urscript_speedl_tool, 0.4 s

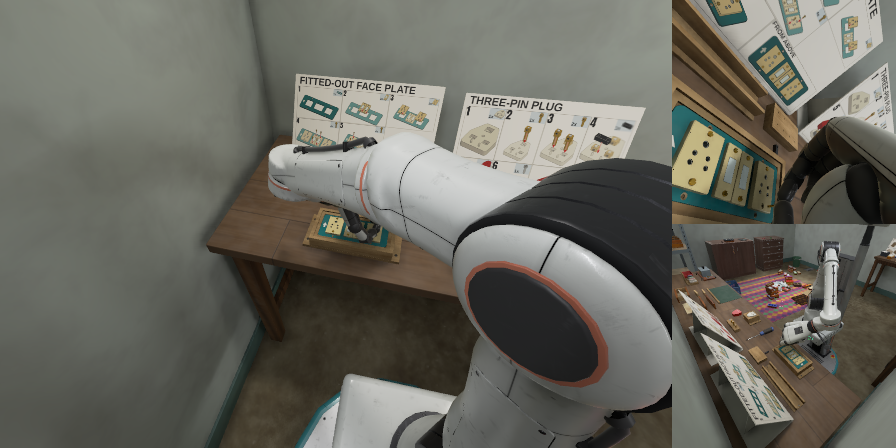R 102 541 442, 42 87 -27, 60 -4 80, 0, tips 24 55 155, 26 74 157, 9 62 100, -14 58 88, -30 56 80. Base. Camera 605, 0 75 66, 100 0 0

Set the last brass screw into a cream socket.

speedl(in_tool([0.001, -0.001, -0.006, -0.26, -0.19, 0.15]), a=5)
rq_move(255)
set_thumb([0.000, 0.000, 0.000])
set_index([0.000, 0.000, 0.000])
set_middle([0.000, 0.000, 0.000])
set_ring([0.000, 0.000, 0.000])
set_little([0.000, 0.000, 0.000])
set_base([0.000, 0.000, 0.000])
